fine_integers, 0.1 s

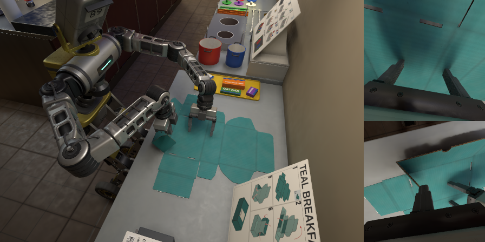R 425 -141 104, 9 14 -99, -1 99 14, 0. L 536 -36 17, 1 -35 -94, 100 1 0, 90. Base. Camera 616 -636 753, -18 64 -74, 96 27 0
42476,-14142,10368,-119,30416,2080,0,53627,-3619,1731,20136,20352,-3636,8955,0,0,0

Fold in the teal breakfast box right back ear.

46627,-16674,11571,-139,30339,1696,0,53346,-3699,-151,20265,20383,-3545,9000,13,6,3
